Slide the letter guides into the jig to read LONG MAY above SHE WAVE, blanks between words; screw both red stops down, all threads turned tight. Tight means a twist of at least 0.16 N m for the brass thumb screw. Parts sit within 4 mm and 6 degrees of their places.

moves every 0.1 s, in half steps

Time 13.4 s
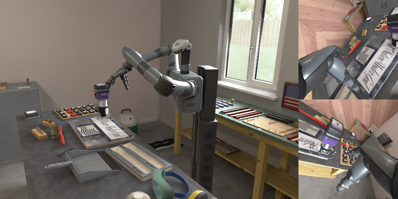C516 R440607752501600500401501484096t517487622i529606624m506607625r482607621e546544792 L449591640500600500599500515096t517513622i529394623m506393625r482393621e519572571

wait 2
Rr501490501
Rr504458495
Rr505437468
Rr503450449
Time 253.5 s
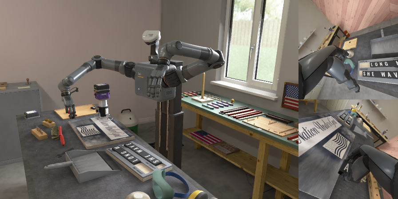C516 R364648673500600501547501412043t517517623i526576625m506577625r487542557e396565759 L506577561500600500538500592096t517513622i529394623m506393625r482393621e595544625

R555488385500510500500e483498446
R560488388500512500500e486494442
R564486389500514500500e489488440
R569486392502516501500
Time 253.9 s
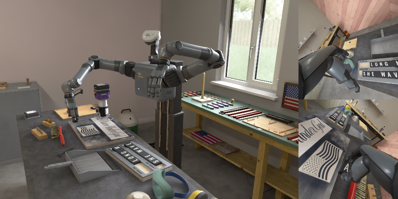C516 R378645646500600502538502408043t517517623i526576625m506577625r487542557e392564746 L506577561500600500538500592096t517513622i529394623m506393625r482393621e595543625

R573482395501520503500
R578482398499524502500e502472429
R583482401500528500500e508462419
R585484405500532500500e514462418
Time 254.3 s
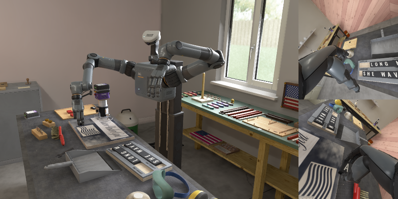C516 R395641624500600504521503402043t517517623i526576625m506577625r487542557e393559730 L506577561500600500538500592096t517513622i529394623m506393625r482393621e595544625

R588484407500538500500
R592486412500542500500
R595488414500546500500
R599494419500552500500
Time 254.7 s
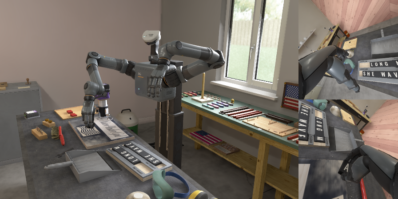C516 R416639605502600505490505401043t517517623i526576625m506577625r487542557e397554712 L506577561500600500538500592096t517513622i529394623m506393625r482393621e595544625

R601502423500562500500
R603514432500568500500e553524391
R603538443500572500500e569532385
R596560453500572500500e581546388
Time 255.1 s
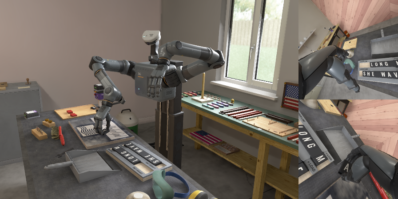C516 R438644592504600505444506418043t517517623i526576625m506577625r487542557e408560689 L506577561500600500538500592096t517513622i529394623m506393625r482393621e595544625

R576572469500562500500e576556411
R554572483500548500500
R528554494500528500500
R512534501500512500500
